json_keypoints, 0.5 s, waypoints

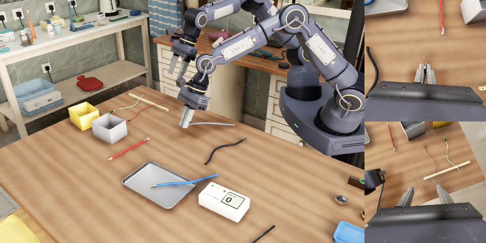R 650 -72 149, 41 19 -89, 41 -91 0, 60. L 651 141 45, 39 21 -90, 47 -88 0, 7. Camera 781 1156 668, -10 -85 -51, -99 14 -3
{"right": {"points": [600.8, -93.8, 256.1, 633.5, -34.9, 149.0, 666.5, -108.1, 148.9]}, "left": {"points": [604.0, 115.7, 152.8, 657.5, 128.9, 45.4, 644.9, 152.4, 45.3]}}

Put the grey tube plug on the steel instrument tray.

{"right": {"points": [600.7, -93.6, 256.2, 633.4, -34.8, 149.0, 666.4, -108.1, 149.0]}, "left": {"points": [619.0, 154.6, 262.5, 672.9, 171.2, 156.1, 663.5, 188.9, 156.0]}}
